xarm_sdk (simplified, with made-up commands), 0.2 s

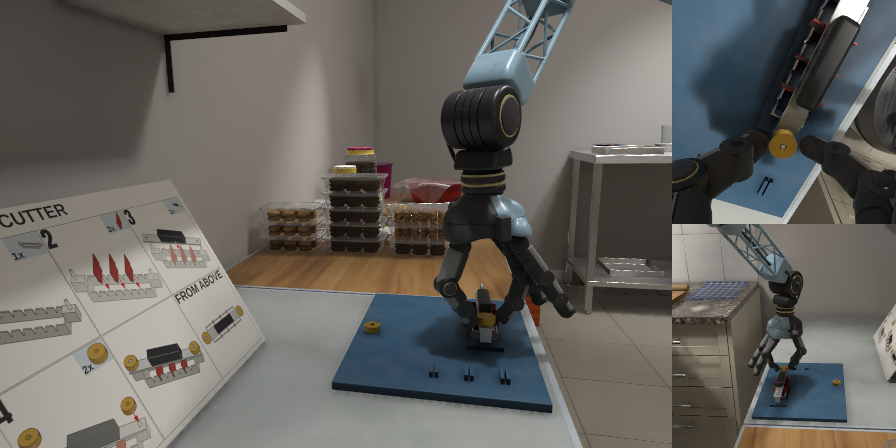R 681 -91 71, -7 0 -100, -100 2 7, 29, tips 0 -27 176, 30 100 174, 0 25 178, -30 106 172. Camera 1005 537 334, -16 -97 -19, -99 17 -2
arm.set_servo_cartesian([681.2, -91.4, 70.8, 176.0, -0.3, -90.9])
arm.set_gripper_position(159)
arm.move_thumb(0.0, -27.2, 175.8)
arm.move_index(30.3, 99.7, 174.3)
arm.move_middle(0.0, 24.6, 178.1)
arm.move_ring(-30.3, 105.9, 171.7)

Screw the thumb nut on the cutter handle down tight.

arm.set_servo_cartesian([681.1, -91.6, 70.7, 176.1, -0.2, -69.1])
arm.set_gripper_position(162)
arm.move_thumb(0.0, -27.0, 175.8)
arm.move_index(30.3, 112.1, 166.8)
arm.move_middle(0.0, 25.0, 178.1)
arm.move_ring(-30.3, 112.9, 166.7)
